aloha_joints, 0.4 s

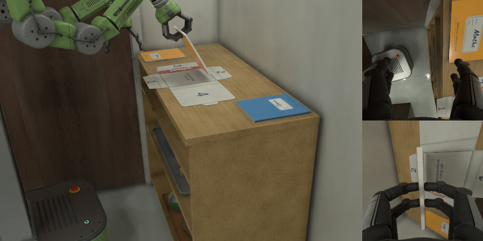R joints -15 4 54 70 126 123 -24, 629 -106 166, 49 -8 -87, -85 14 -50, 4, tips 18 -10 127, 18 9 126, -18 10 126, -18 -10 127. L joints 0 -21 78 57 118 150 -80, 478 198 75, 1 0 -100, 95 -31 1, 126, tips 18 74 147, 18 -74 147, -18 -74 147, -18 74 147. Torso joints 649. Base. Camera 10 -1480 545, 35 83 -44, 91 -42 -5
[0.002, -0.364, 1.357, 0.998, 2.063, 2.621, -1.397, 1.00, 0.018, 0.074, 0.147, 0.018, -0.074, 0.147, -0.018, -0.074, 0.147, -0.018, 0.074, 0.147, -0.255, 0.065, 0.940, 1.219, 2.192, 2.148, -0.415, 0.03, 0.018, -0.010, 0.127, 0.018, 0.009, 0.126, -0.018, 0.010, 0.126, -0.018, -0.010, 0.127, 0.649, 0.000, 0.000, 0.000]

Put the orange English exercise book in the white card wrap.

[0.002, -0.365, 1.357, 0.998, 2.063, 2.621, -1.397, 1.00, 0.018, 0.074, 0.147, 0.018, -0.074, 0.147, -0.018, -0.074, 0.147, -0.018, 0.073, 0.147, -0.252, 0.058, 0.887, 1.233, 2.236, 2.078, -0.368, 0.00, 0.018, -0.008, 0.126, 0.018, 0.006, 0.124, -0.018, 0.006, 0.124, -0.018, -0.004, 0.123, 0.649, 0.000, 0.000, 0.000]
